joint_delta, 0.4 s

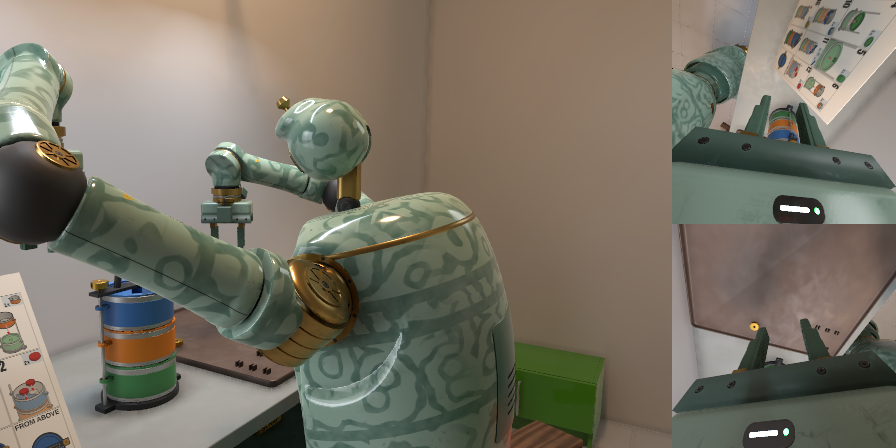R joints 126 52 -91 98 -122 132 69, 516 -282 206, -1 -1 -100, -93 -36 1, 45. L joints 150 50 -100 95 -118 147 79, 461 283 327, 0 1 -100, 100 0 0, 37. Torso joints 202. Base. Camera -162 852 462, 34 -93 -14, -94 -35 1

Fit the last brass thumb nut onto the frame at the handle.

R392411505457497380460500 B500500500
